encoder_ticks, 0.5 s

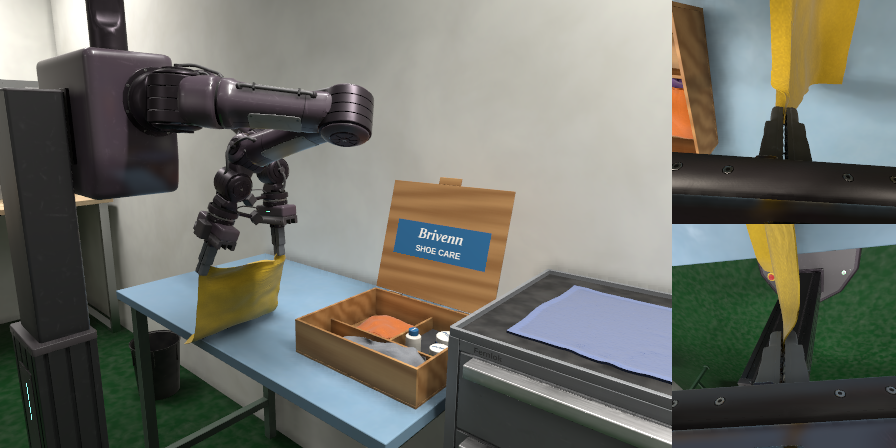R joints 85 50 -115 143 -59 -8 -2, 176 -97 197, -27 26 -93, -7 -97 -25, 2. L joints 101 -4 -118 91 -56 10 6, 404 -93 193, 0 -8 -100, 0 100 -8, 2. Torso joints 860. Base. Camera -363 -1035 523, 71 68 -21, 69 -72 0
3015,2620,742,3679,1373,1952,2026,2,3202,2001,701,3086,1415,2163,2117,2,860,0,0,2048

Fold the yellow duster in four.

2993,2682,675,3644,1373,1909,1916,0,3134,1943,686,2997,1464,2134,2104,0,860,0,0,2048
